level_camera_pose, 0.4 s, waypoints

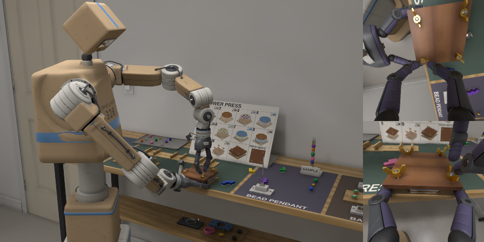R 49 681 1547, 53 37 76, 82 0 -57, 118, tips 0 -68 146, 0 67 147. L 85 613 1521, -1 100 0, 63 0 77, 15, tips 0 16 146, 0 -15 146. Base. Camera 692, 0 26 97, 100 1 0
R512670637553537576582500443118t500500500i500500500 L521653630499600500563500577015t500500500i500500500 B500500500

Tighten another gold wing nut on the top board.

R512670637553537576582499443103t500522504i500467503 L521655630500600500470500595015
